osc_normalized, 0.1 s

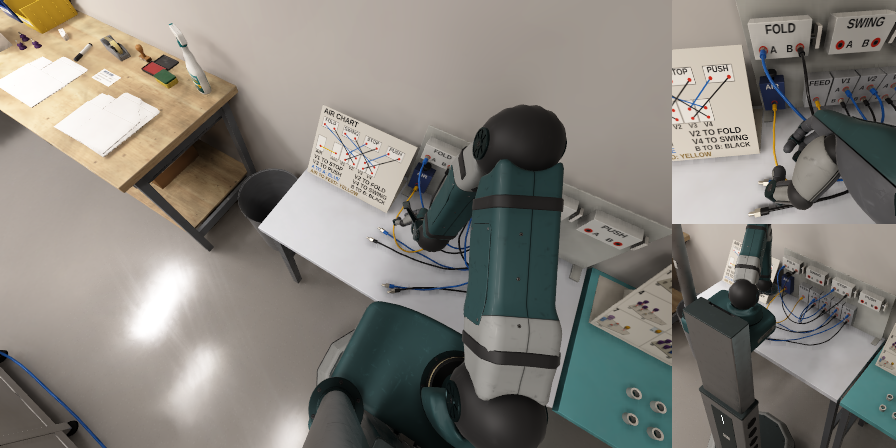R 471 240 1022, 4 64 -76, 86 -41 -30, 13, tips 17 27 107, 17 66 108, 6 43 74. Base. Camera -7 204 1846, 38 22 -90, 50 -86 0

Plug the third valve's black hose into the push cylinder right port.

[-0.059, -0.006, -0.110, -0.036, -0.057, 0.073, 0.73, 0.000, 0.000, 0.000, 0.000, 0.000, 0.000, 0.000, 0.000, 0.000, 0.000, 0.000, 0.000]
